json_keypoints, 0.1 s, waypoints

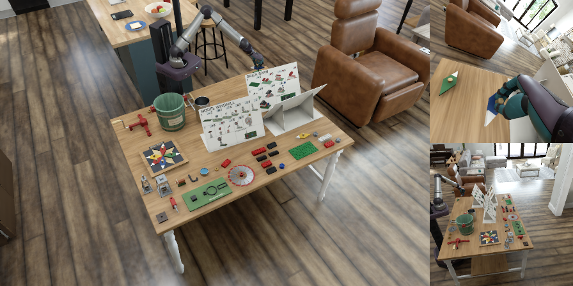R 472 459 170, 1 1 -100, 73 68 1, 6, tips 15 35 125, 24 56 126, 6 56 126, -9 41 64, -22 39 57. Base. Camera 1701 -1330 1556, -49 49 -72, 75 66 -5
{"arm": {"points": [470.6, 458.4, 290.3, 462.2, 450.4, 170.1, 481.4, 468.2, 170.4], "thumb": [15.2, 35.3, 124.7], "index": [24.3, 56.5, 125.6], "middle": [6.5, 56.4, 125.8], "ring": [-9.5, 40.7, 63.9], "little": [-21.6, 39.2, 57.4]}, "base": [0.0, 0.0, 0.000]}

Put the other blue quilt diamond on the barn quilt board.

{"arm": {"points": [468.8, 422.7, 324.0, 461.9, 417.0, 203.9, 477.8, 429.1, 204.1], "thumb": [15.3, 38.7, 124.4], "index": [23.9, 54.9, 125.1], "middle": [6.3, 54.7, 125.3], "ring": [-9.5, 40.7, 64.8], "little": [-21.5, 39.2, 57.3]}, "base": [-0.2, -0.1, 0.000]}
